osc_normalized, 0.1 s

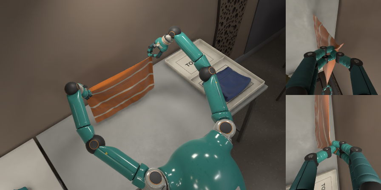R 717 -225 1180, 44 43 -79, 88 0 48, 0, tips 0 -1 142, 12 4 145, -12 5 145. L 720 232 1157, 44 -39 -81, 89 8 45, 0, tips 0 1 141, 12 -5 145, -12 -1 143. Base. Camera -364 495 2367, 55 -32 -77, -57 -82 -7

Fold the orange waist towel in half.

[-0.001, 0.000, -0.063, 0.000, 0.000, 0.000, 1.00, 0.000, 0.000, 0.000, 0.000, 0.000, 0.000, 0.000, 0.000, 0.000, -0.002, -0.004, -0.065, 0.003, -0.006, 0.000, 1.00, 0.000, 0.000, 0.000, 0.000, 0.000, 0.000, 0.000, 0.000, 0.000, 0.000, 0.000, 0.000]
